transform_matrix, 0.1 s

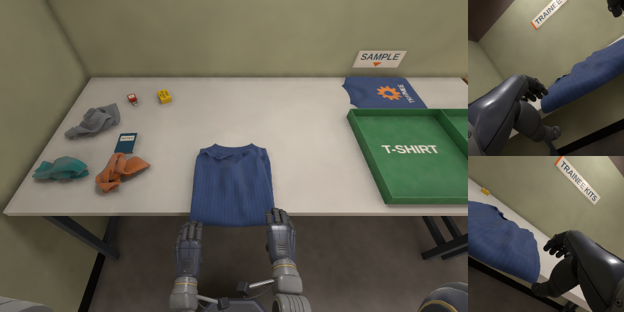R 365 -108 60, 65 -1 -76, 76 0 65, 66, tips 14 6 125, 21 87 126, 4 87 126, -13 88 122, -28 89 109. L 352 112 8, 77 0 -64, -64 0 -77, 66, tips 15 -6 124, 21 -87 126, 4 -87 125, -12 -88 122, -28 -90 109. Base. Head 0 52. Camera 105 1 738, 62 0 -79, 0 -100 0
right matrix: 0.002 0.760 0.650 0.365 1.000 0.003 -0.006 -0.108 -0.006 0.650 -0.760 0.060; gripper: 0.066; thumb: 0.014 0.006 0.125; index: 0.021 0.087 0.126; middle: 0.004 0.087 0.126; ring: -0.013 0.088 0.122; little: -0.028 0.089 0.109
left matrix: 0.000 -0.642 0.767 0.352 -1.000 -0.003 -0.002 0.112 0.003 -0.767 -0.642 0.008; gripper: 0.066; thumb: 0.015 -0.006 0.124; index: 0.021 -0.087 0.126; middle: 0.004 -0.087 0.125; ring: -0.012 -0.088 0.122; little: -0.028 -0.090 0.109
base: 0.000 0.000 0.000
head: 0.000 0.908

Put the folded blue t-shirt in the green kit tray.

right matrix: 0.002 0.713 0.701 0.355 1.000 0.003 -0.006 -0.103 -0.006 0.701 -0.713 0.038; thumb: 0.015 0.006 0.125; middle: 0.004 0.088 0.126; little: -0.028 0.090 0.109
left matrix: 0.000 -0.643 0.766 0.352 -1.000 -0.002 -0.002 0.112 0.003 -0.766 -0.643 0.008; thumb: 0.015 -0.007 0.124; ring: -0.012 -0.089 0.122
head: 0.000 0.909
